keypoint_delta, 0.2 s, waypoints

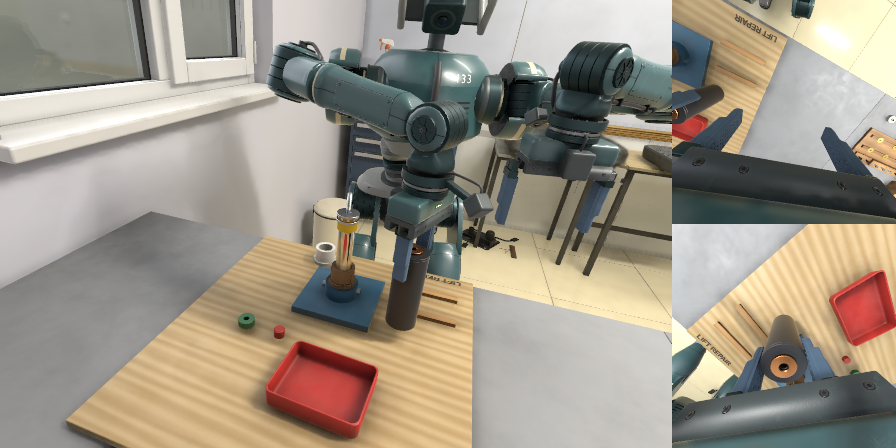R 134 305 482, -1 100 0, -65 0 -76, 49. L 325 226 506, 0 100 0, 100 0 -10, 110. Base. Camera 456, 3 45 89, 100 -7 0

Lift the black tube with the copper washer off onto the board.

R500524500493500493506500507 L500500500 B500500500
